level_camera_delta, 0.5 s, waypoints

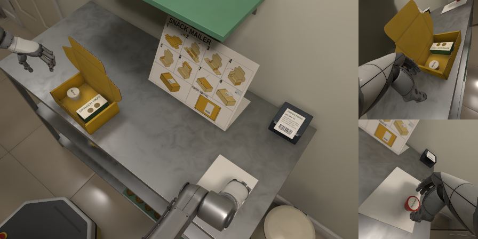R 154 942 277, 0 100 -1, 68 1 73, 64, tips 12 11 134, 24 91 136, 7 91 136, -11 92 131. L -559 880 788, 0 100 0, -98 0 -19, 63, tips 12 -11 134, 25 -91 136, 6 -91 135, -11 -91 131. Base. Camera 1872, 0 85 53, 100 0 0

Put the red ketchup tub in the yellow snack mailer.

R505540503501500500501t500501500i500500500m500499500r500499500 L500500500500500500501t500500500i500501500r500500500 B500500500
